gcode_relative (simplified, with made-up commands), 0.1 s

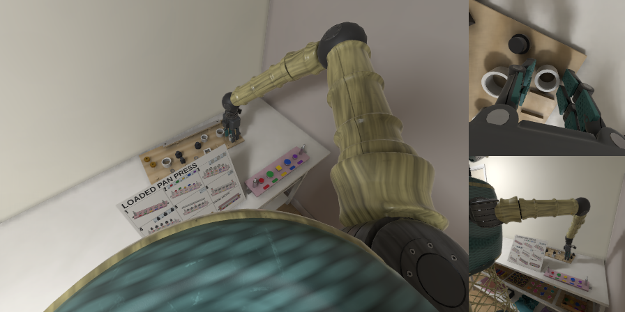R 803 -262 40, 0 0 -100, -94 -33 0, 47. Base. Head -20 54. Camera 119 -26 851, 55 -20 -81, -34 -94 0

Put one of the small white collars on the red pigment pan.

G91 G1 X0.0 Y0.0 Z0.0 A-0.1 B-0.2 C0.0 S46.5
